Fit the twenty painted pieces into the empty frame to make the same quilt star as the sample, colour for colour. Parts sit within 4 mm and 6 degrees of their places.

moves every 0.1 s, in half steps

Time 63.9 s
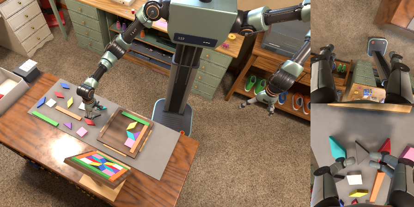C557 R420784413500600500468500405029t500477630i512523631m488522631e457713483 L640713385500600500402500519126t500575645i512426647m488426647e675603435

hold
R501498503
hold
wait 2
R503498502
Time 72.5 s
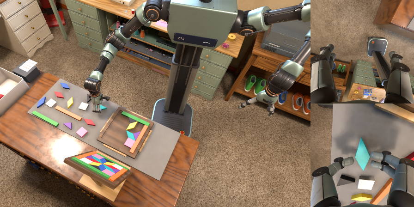C557 R426788427500600500490500400035t500473630i512525631m488525630e454712500 L640713385500600500402500519126t500575645i512426647m488426647e675603435

R501510503
R501506503
R502502501
hold
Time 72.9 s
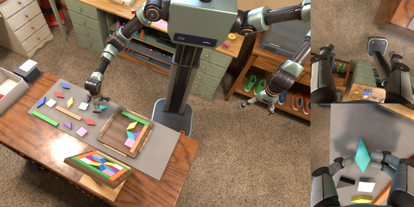C557 R426789427500600500490500400035t500473630i512525631m488525630e455712500 L640713385500600500402500519126t500575645i512426647m488426647e675603435

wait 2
Rt500507500i500495500m500495500
hold
Ri500495500m500495500
Rt500498500i500499500m500499500
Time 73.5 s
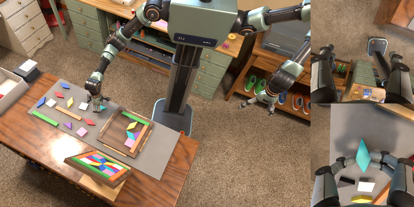C557 R426789427500600500490500400028t500477630i512523631m488523631e455712500 L640713385500600500402500519126t500575645i512426647m488426647e675603435

Rt500500498i500498499m500498499
Rt500501498
R499494502t500502499i500497499m500497499
R501486503
R501476503t500503499
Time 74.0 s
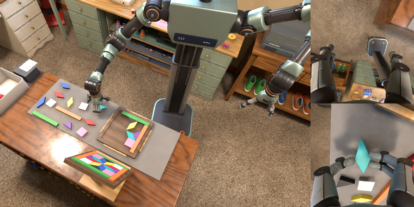C557 R426788427500600500490500400028t500476630i512522631m488522631e454712500 L640713385500600500402500519126t500575645i512426647m488426647e675603435

R501466503
R511460493500506500500
R531458477500516500500
R557466453500532500500
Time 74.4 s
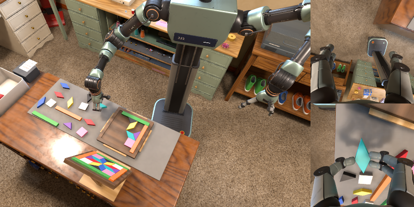C557 R428781426499600500487500401028t500476630i512521631m488522631e453710500 L640713385500600500402500519126t500575645i512426647m488426647e675603435

R585482428501548498500
R603492414500556500500
R612496407500560500500
R603502414500558500500
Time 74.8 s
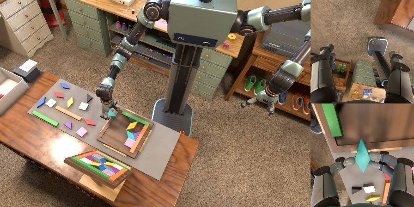C557 R450778407500600500448500415028t500476630i512521631m488522631e469722485 L640713385500600500402500519126t500575645i512426647m488426647e675603435

R587510429500550500500
R563512452500536500500
R539508472500522500500
R516504489
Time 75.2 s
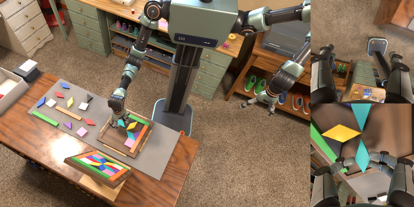C557 R464780395500600501426501433028t500476630i512521631m488522631e483725472 L641713384500600500402500519126t500575645i512426647m488426647e675603435

R504500498497502501500
hold
R499500502500500500500
hold
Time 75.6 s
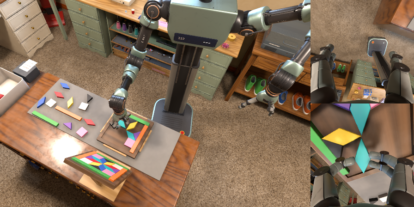C557 R465781394500600500425500434028t500476630i512521631m488522631e484726472 L640713385500600500402500519126t500575645i512426647m488426647e675603435

hold
R501502503500502500500
R501508503
R501514503500502500500
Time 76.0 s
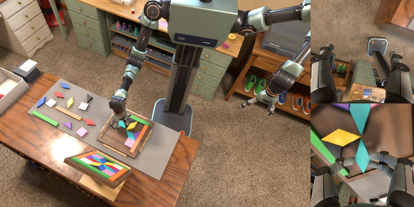C557 R465782394500600500424500435028t500476630i512521631m488522631e484726472 L641713385500600500402500519126t500575645i512426647m488426647e675603435

R499514502
R501514503
R501514503500498500500
R501510503
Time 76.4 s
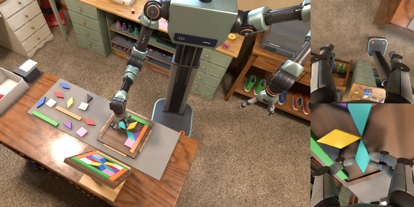C557 R465785394500600500424500435028t500476630i512521631m488522631e485726472 L641713385500600500402500519126t500575645i512426647m488426647e675603435

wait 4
Rt500502499i500498499m500498499
R499500502t500501500i500499500m500499500
Rt500499500i500501500m500501500
Rt500498500i500502500m500502500
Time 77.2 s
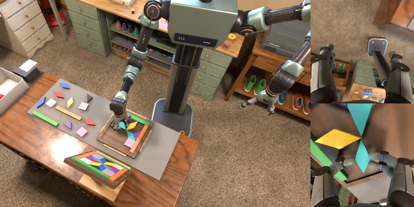C557 R465786394500600501425500434029t500476630i512522631m488522631e485726471 L641713385500600500402500519126t500575645i512426647m488426647e675603435

R501498503t500496500i500504500m500504500
R501494503t500497500i500504500m500503500
R499484502t500499500
R497474505
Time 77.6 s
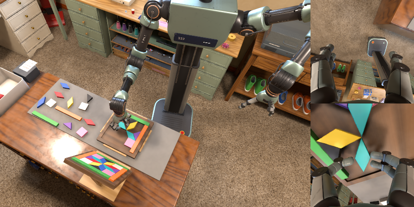C557 R465785394500600501425500434035t500473630i512525631m488525631e485726472 L641713385500600500402500519126t500575645i512426647m488426647e675603435

R481474519498504499500
R460478538500510500500
R430486563500518500500
R409492582500524500500
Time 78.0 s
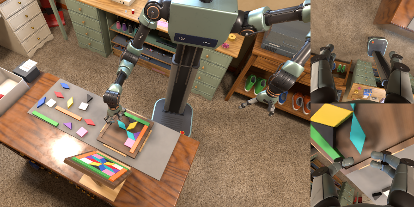C557 R454780404500600500419500442035t500473630i512526631m488525631e476724480 L641713384500600500402500519126t500575645i512426647m488426647e675603435

R399496590500528500500
R395498593500528500500
R398500592498528499500
R400498589498528499500
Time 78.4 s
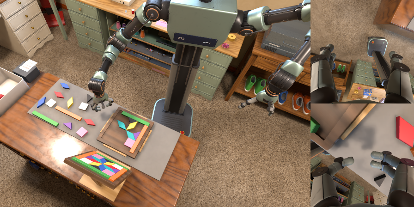C557 R432780424500600500408500461035t500473630i512526631m488525631e456713498 L640713385500600500402500519126t500575645i512426647m488426647e675603435

R400498589500526500500
R402502590500526500500
R415510579500524500500
R430514563500520500500
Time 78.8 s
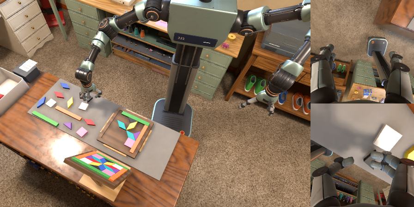C557 R412782441500600500402500478035t500473630i512526631m488525631e443697509 L640713385500600500402500519126t500575645i512426647m488426647e675603435

R456514541500512500500
R476510523500506500500
R493504512
R500498504
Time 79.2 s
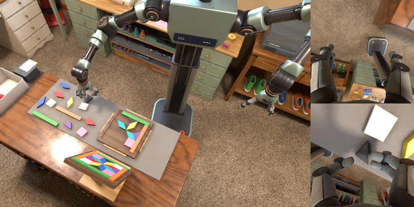C557 R407784446501600500401501483035t500473630i512526631m488525631e442695510 L640713385500600500402500519126t500575645i512426647m488426647e675603435

hold
hold
R502508501
R502518501
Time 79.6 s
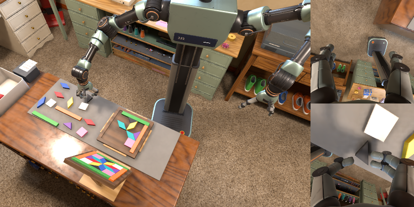C557 R407785446501600500402501483035t500473630i512526631m488525631e442696510 L640713385500600500402500519126t500575645i512426647m488426647e675603435

R502520501
R502516501
R501510503
R502506504
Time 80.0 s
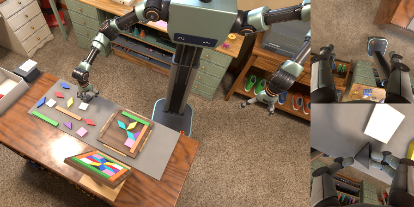C557 R406789446501600500402501483035t500473630i512526631m488525631e445699509 L640713385500600500402500519126t500575645i512426647m488426647e675603435

hold
hold
hold
Rt500506500i500495500m500496500
Rm500495500
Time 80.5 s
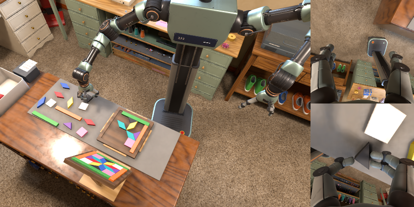C557 R407789446500600500402500483034t500474630i512525631m488525631e445700509 L640713385500600500402500519126t500575645i512426647m488426647e675603435

Ri500494500m500495500
R502498501t500499499i500499499m500500499
Rt500501498i500498499m500499499
Rm500499499
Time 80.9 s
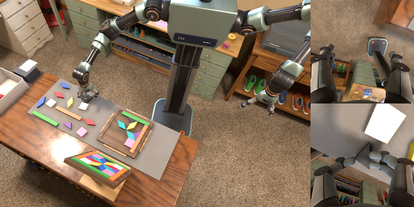C557 R407789446500600500402500483029t500476629i512522631m488522630e445700509 L640713385500600500402500519126t500575645i512426647m488426647e675603435

Rt500502498m500498499
R501490503t500503499
R501480503
R502470501i500498499
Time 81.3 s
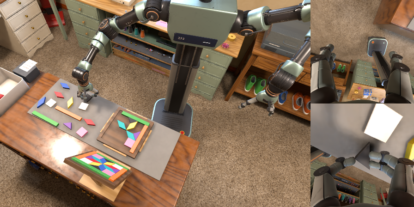C557 R407787446500600500402500483028t500477629i512522631m488522630e444698509 L640713385500600500402500519126t500575645i512426647m488426647e675603435

R504464498
R516458482500494500500
R534460460500484500500
R560472427500472500500
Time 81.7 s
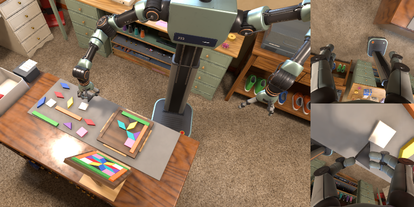C557 R411779440500600500403500475028t500477629i512522631m488522630e441694510 L640713385500600500402500519126t500575645i512426647m488426647e675603435

R577488402500464500500
R585494390500462500500
R587496391500462500500
R587498391500460500500
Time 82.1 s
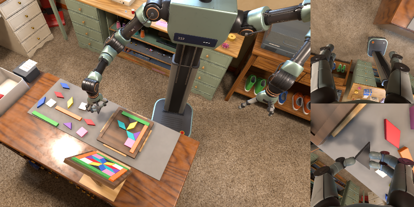C557 R430778416501600500414501448028t500477629i512522631m488522630e454712494 L640713384500600500402500519126t500575645i512426647m488426647e675603435

R588498390500458500500
R587498391499460502500
R587498391499460502500
R585498393500460500500
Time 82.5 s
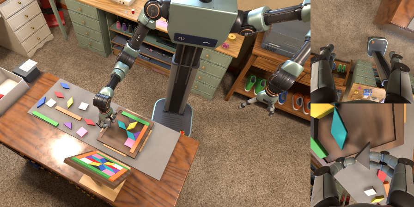C557 R448778391500600500434500425028t500477629i512522631m488522630e472719470 L640713385500600500402500519126t500575645i512426647m488426647e675603435

R584500395500462500500
R575506406499466502500
R560512427499472502500
R537510455498482499500
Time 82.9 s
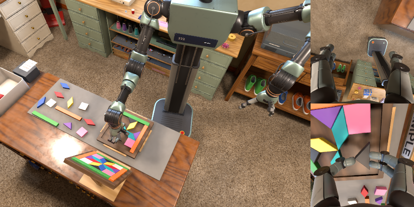C557 R462780374500600501452501412028t500477629i512522631m488522630e485714450 L641713384500600500402500519126t500575645i512426647m488426647e675603435

R519504477498490499500
R506502494
R502500501
hold
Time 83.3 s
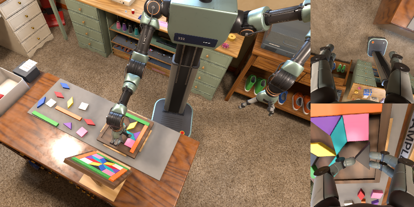C557 R464781370500600500456500410028t500477629i512522631m488522630e487712446 L640713385500600500402500519126t500575645i512426647m488426647e675603435

hold
R501504503
R500508504500502500500
R500512504
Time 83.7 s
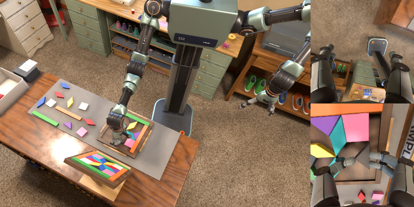C557 R465782370500600500456500410028t500477629i512522631m488522630e487712446 L641713384500600500402500519126t500575645i512426647m488426647e675603435

R500514504
R501514503
R501514503
hold
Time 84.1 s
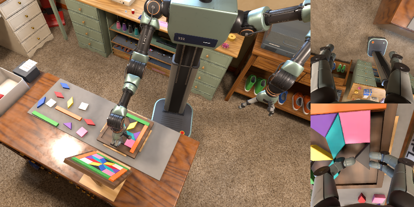C557 R465786371500600501455501410028t500477629i512522631m488522630e487712446 L641713385500600500402500519126t500575645i512426647m488426647e675603435

R499500502
hold
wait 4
R498498503
hold
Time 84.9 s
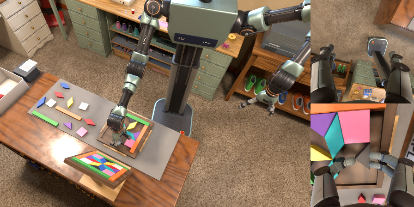C557 R464786370500600500455500410028t500477629i512522631m488522630e487712445 L641713385500600500402500519126t500575645i512426647m488426647e675603435

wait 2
Rt500501500i500499500
R501500503t500499500i500499500m500499500
Rt500498500i500502500m500502500
R501498503t500497500i500503500m500503500
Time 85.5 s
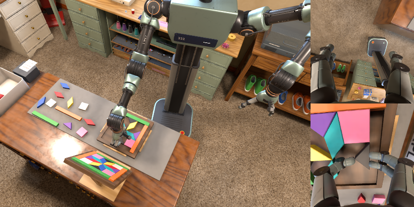C557 R464786370500600500455500410029t500476630i512522630m488522630e487712445 L641713385500600500402500519126t500575645i512426647m488426647e675603435

R501496503
R501492503i500502500
R500484504
R497476505i500501500
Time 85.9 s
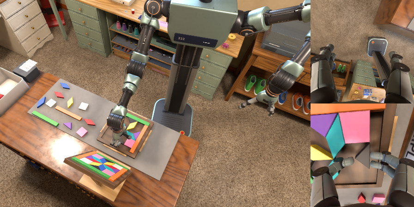C557 R464784370500600500455500410034t500474630i512525631m488525630e487712446 L641713385500600500402500519126t500575645i512426647m488426647e675603435

R479474515
R457478527
R425486545
R401492561500502500500
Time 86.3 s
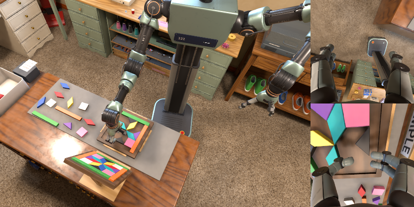C557 R456780375500600500455500410035t500473630i512525631m488525630e482714451 L641713384500600500402500519126t500575645i512426647m488426647e675603435

R389496568
R389498565
R392500564500502500500
R396502565
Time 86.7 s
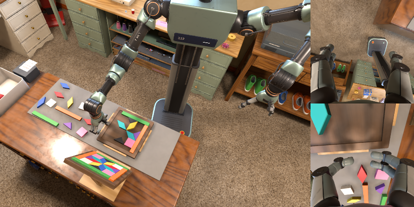C557 R432780389500600500454500411035t500473630i512525631m488525630e467712460 L640713385500600500402500519126t500575645i512426647m488426647e675603435

R405510558500502500500
R424516547
R449514532
R474508519
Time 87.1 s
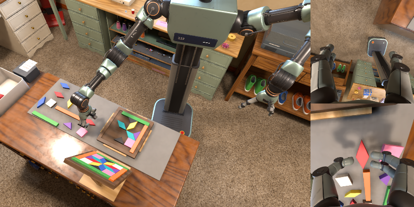C557 R416783399500600501453501411035t500473630i512525631m488525630e459707463 L640713385500600500402500519126t500575645i512426647m488426647e675603435

hold
R501498503
hold
hold
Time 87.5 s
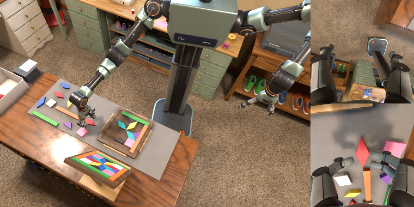C557 R414784400500600500453500411035t500473630i512525631m488525630e459707463 L640713385500600500402500519126t500575645i512426647m488426647e675603435

hold
R501498503
R501504503
R501514503
R502518501
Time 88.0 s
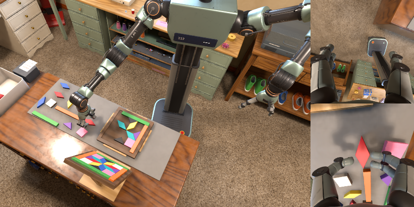C557 R413785400500600501453500411035t500473630i512525631m488525630e459706462 L640713385500600500402500519126t500575645i512426647m488426647e675603435

R503516502
R501512503
R501508503
hold
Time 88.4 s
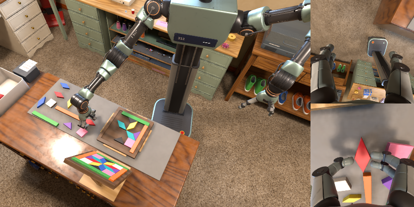C557 R414789400500600501454501411035t500473630i512525631m488525630e460706460 L640713385500600500402500519126t500575645i512426647m488426647e675603435

hold
R501498503
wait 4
R502498504
hold
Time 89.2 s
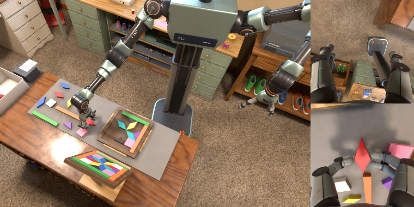C557 R414789400500600500454500411035t500473630i512525631m488525630e460706460 L640713385500600500402500519126t500575645i512426647m488426647e675603435

R502496504
hold
hold
R502498501t500505500i500496500m500496501
Rt500506500i500495500
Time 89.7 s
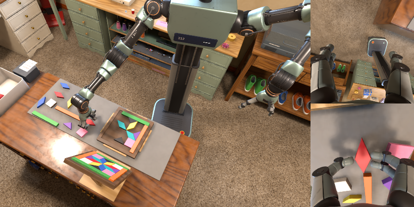C557 R414789400500600501453501411035t500473630i512525631m488525630e460706460 L640713385500600500402500519126t500575645i512426647m488426647e675603435

Ri500495500m500495500
Rt500501500i500495500m500498500
Rt500500499i500499499m500498499
Rt500501498i500498498m500497498
R501496503
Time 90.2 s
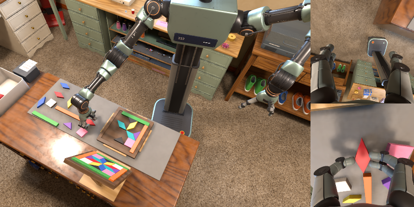C557 R414789400500600501453500411028t500476630i512522631m488522631e460706460 L640713385500600500402500519126t500575645i512426647m488426647e675603435

R501488503t500503499i500498499m500497499
R501480503
R502470504i500498500
R505464503
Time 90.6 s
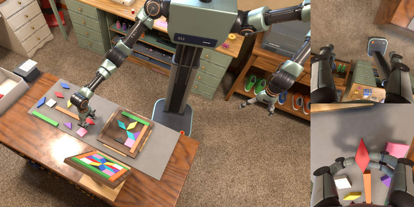C557 R414785400500600500454500411028t500476630i512522630m488522631e459707463 L640713385500600500402500519126t500575645i512426647m488426647e675603435

R523460498498498499500
R549462493500492500500
R582474485500486500500
R611484477500480500500
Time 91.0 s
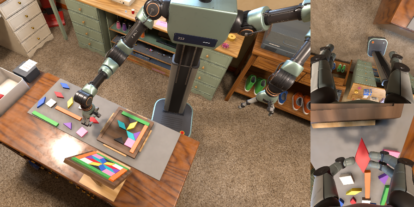C557 R424778398500600500459500409028t500476630i512521631m488522631e461712468 L640713385500600500402500519126t500575645i512426647m488426647e675603435

R624492476500478500500
R624496476501480498500
R621498476501480498500
R624500476501478498500
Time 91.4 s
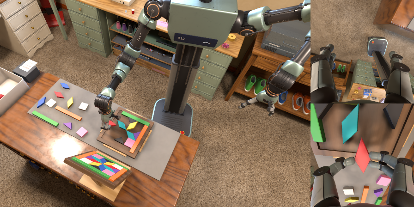C557 R447777393500600500472500404028t500476630i512521631m488522631e475720468 L641713385500600500402500519126t500575645i512426647m488426647e675603435

R621500476500478500500
R621502476500478500500
R606508481500482500500
R585512485500486500500
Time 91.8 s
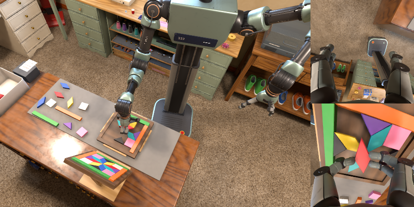C557 R476779387499600500489500401028t500476630i512521631m488522631e493725465 L641713385500600500402500519126t500575645i512426647m488426647e675603435

R556510490499490497500
R529506495499494497500
R510502499
hold
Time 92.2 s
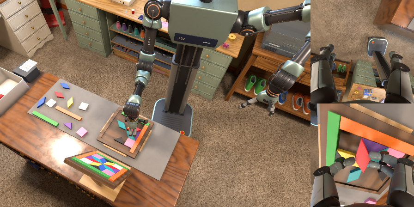C557 R484780385500600500494500400028t500476630i512521631m488522631e499726463 L641713385500600500402500519126t500575645i512426647m488426647e675603435

hold
hold
hold
hold
hold
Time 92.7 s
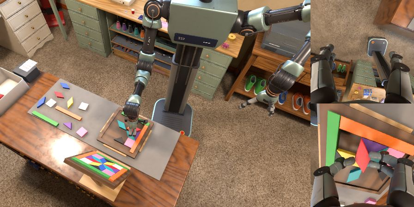C557 R484780385501600500494500400028t500476630i512521631m488522631e499726463 L641713385500600500402500519126t500575645i512426647m488426647e675603435

R496500502
hold
hold
R499498502499500502500
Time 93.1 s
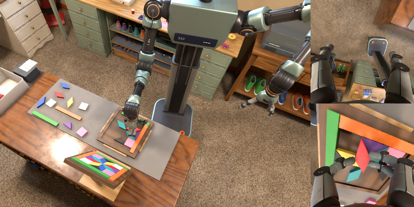C557 R484781385501600500494500400028t500476630i512521631m488522631e499726463 L641713385500600500402500519126t500575645i512426647m488426647e675603435

hold
R500500504
R500506504500498500500
R500512504500496500500
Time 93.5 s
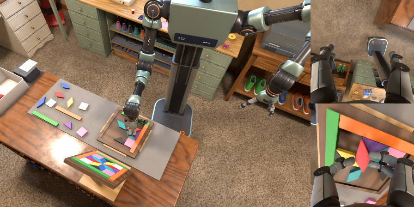C557 R484781385500600500494500400028t500476630i512521631m488522631e499726464 L641713385500600500402500519126t500575645i512426647m488426647e675603435

R498514503
R499512502500500500500
R499510502500502500500
R499506502
